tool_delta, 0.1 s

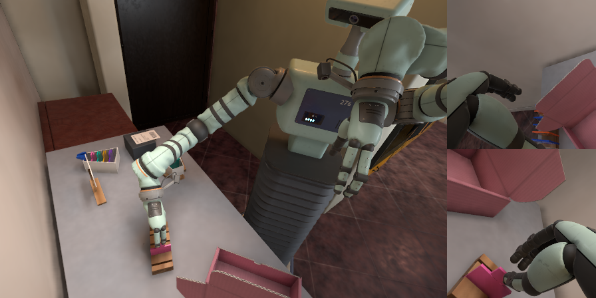R -105 588 327, 5 99 -15, 31 -16 -94, 13, tips 13 27 105, 18 52 105, 4 52 105. L 221 220 265, 0 100 0, 27 0 96, 81, tips 13 10 103, 18 -89 104, 3 -90 105. Base. Camera 693, 8 61 79, 99 -13 0

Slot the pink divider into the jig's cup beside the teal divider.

R499501510500500501499t500500500i500500500m500500500 L500500500 B500500500
